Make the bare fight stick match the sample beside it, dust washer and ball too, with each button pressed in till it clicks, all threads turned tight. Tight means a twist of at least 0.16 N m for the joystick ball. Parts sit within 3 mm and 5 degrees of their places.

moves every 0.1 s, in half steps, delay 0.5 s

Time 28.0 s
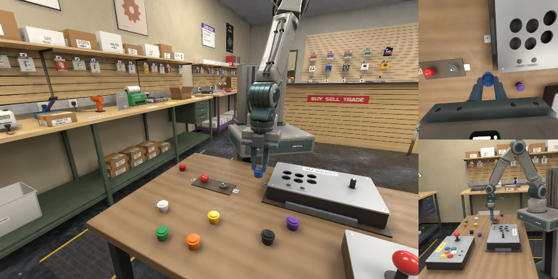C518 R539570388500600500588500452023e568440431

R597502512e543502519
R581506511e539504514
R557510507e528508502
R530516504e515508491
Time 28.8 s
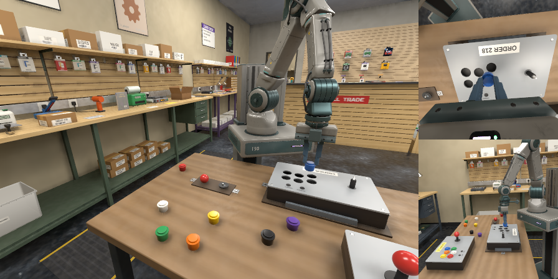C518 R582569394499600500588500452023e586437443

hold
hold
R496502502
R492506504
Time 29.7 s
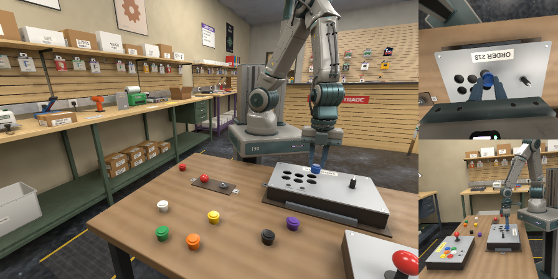C518 R586572395500600500588500452023e588438442

R500512498
R500520500
R500526502
R498524502
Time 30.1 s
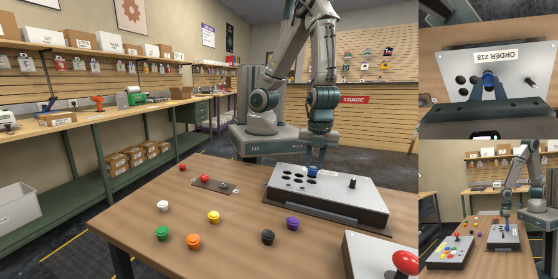C518 R584574396500600500588500452023e588439440

R500518500
R500514500
R500510500
hold
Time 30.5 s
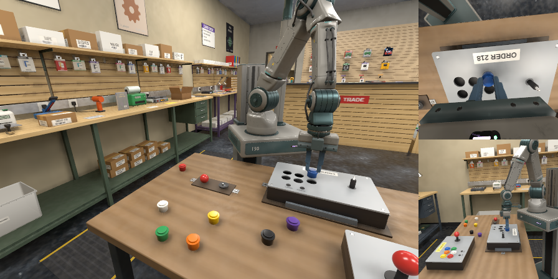C518 R584577396500600500588500452023e589441437

R500506500
R500500500
R500494500
hold
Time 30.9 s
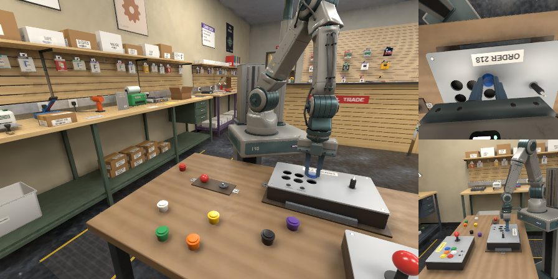C518 R584581396500600500588499452023e589442433

R500492500
hold
hold
R500500500
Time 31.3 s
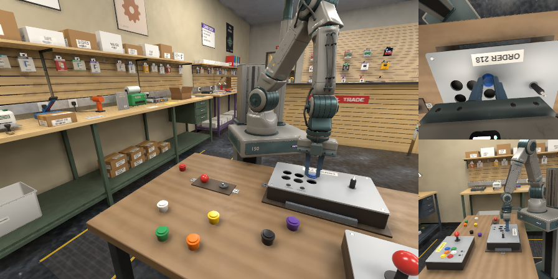C518 R584581396501600500588499452023e589442433

hold
hold
hold
hold
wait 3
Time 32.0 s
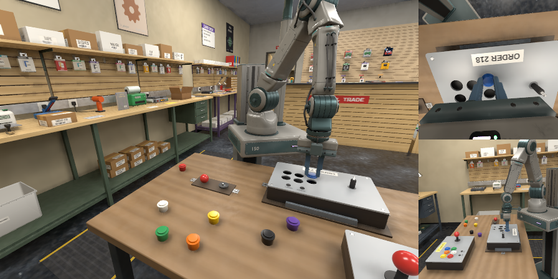C518 R584581396500600500588500452023e589443433

R500500500500500500510
R500500500500500500507
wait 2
R500496500
R498482500
R490470497
R465470488
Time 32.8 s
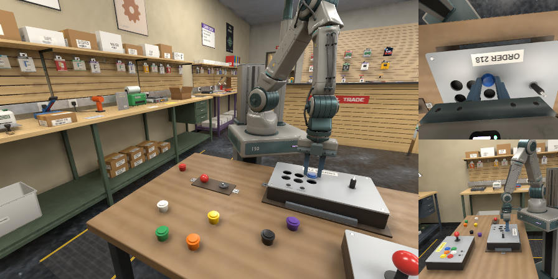C518 R584581396500600500588500452030e589442433

R438478476
R412486465
R400492462
R393496458
R391500459
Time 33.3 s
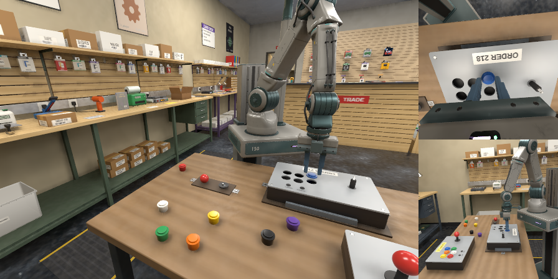C518 R583578395500600500588500452030e588441436

R391502459
R391502459
R391504459500500502500
R391504459
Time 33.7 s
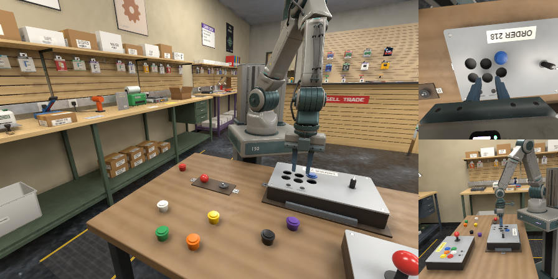C518 R568574389501600500588499452030e580440433

R391504459e455530457
R391504457
R391506459
R391506459
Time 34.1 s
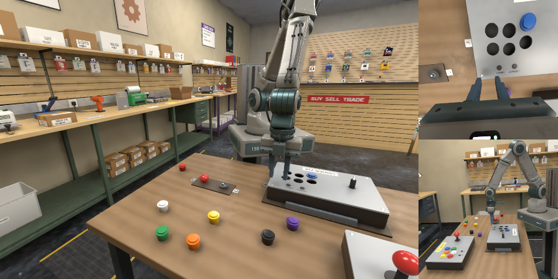C518 R547574381501600500588499452030e571443425

R391508459
R393508458
R393508458
R393508458498498500500
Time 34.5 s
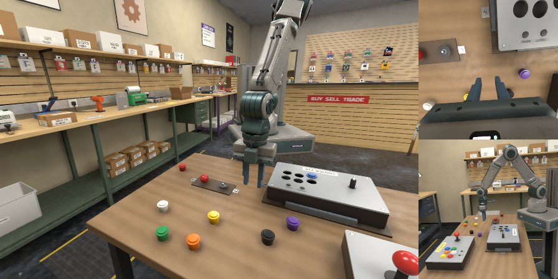C518 R525575372500600501588500452030e561449416

R393510458
R393512458
R400512462
R410514465e447566477
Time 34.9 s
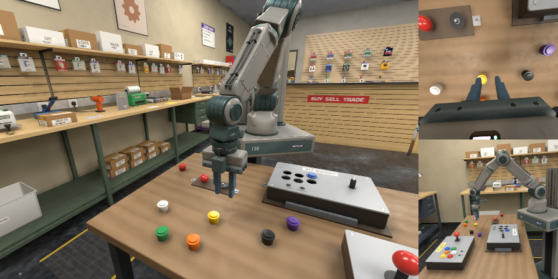C518 R504577363501600501588500452030e549458408

R424516471
R442518475
R465520486
R486520495
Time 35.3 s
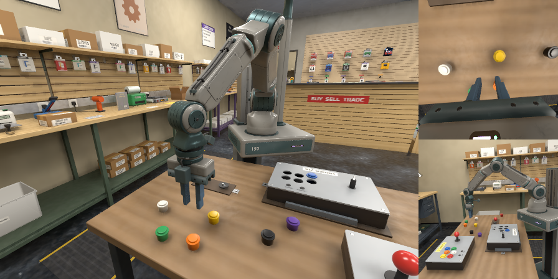C518 R482579354501600500588499453030e536469402

R498512498500500502500
R500506500
R500500500
hold
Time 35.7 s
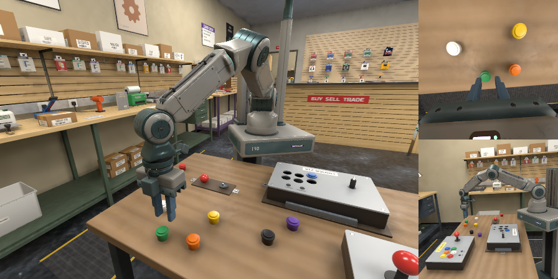C518 R466582348501600500588499453030e525482398

hold
hold
R500510502500500500510
R500520502
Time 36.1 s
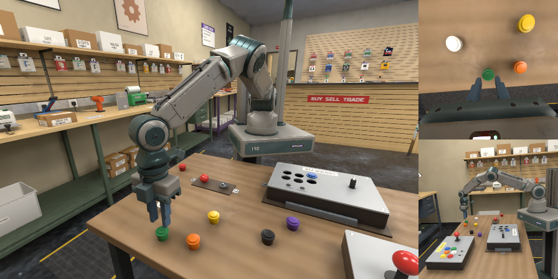C518 R465585347500600500588500453030e524485397

R500528502
R500526500
R502520502
R500512500
R500504500
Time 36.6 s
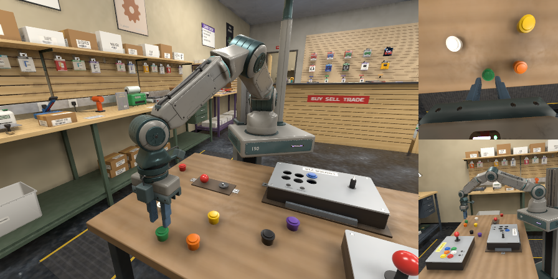C518 R465585347500600500588500453040e524485397

R500502500
hold
hold
R500500500500500500460
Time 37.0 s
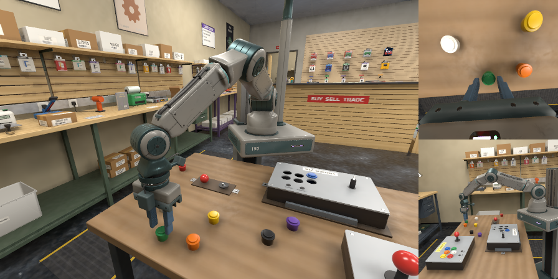C518 R465590348500600501588500453040e523487396

hold
hold
hold
R502492500
R506480502
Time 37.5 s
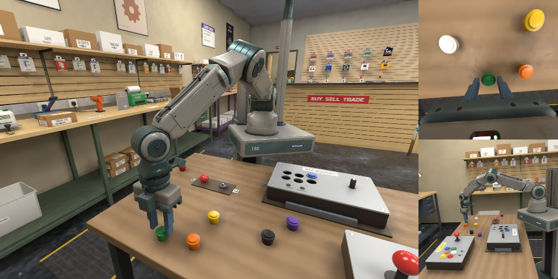C518 R465591347500600500588500453040e523488396

R520468507
R543464515
R569462522
R592462530
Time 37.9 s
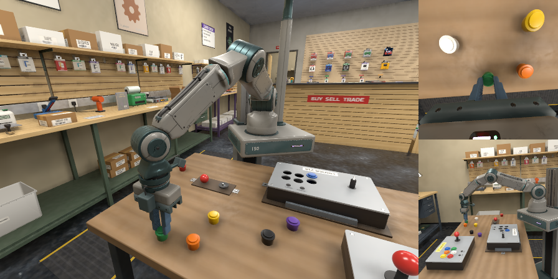C518 R465591348500600500588500453023e523488396

R606464534
R612468537
R614474537
R614476537e574440532
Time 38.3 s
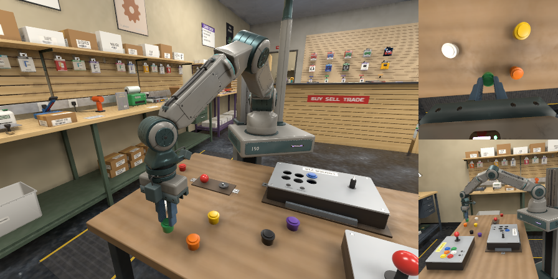C518 R470585350500600500588500453023e526482397

R612478537e572446536
R612478537e571450540
R612480537e567454544
R614480535e563456546
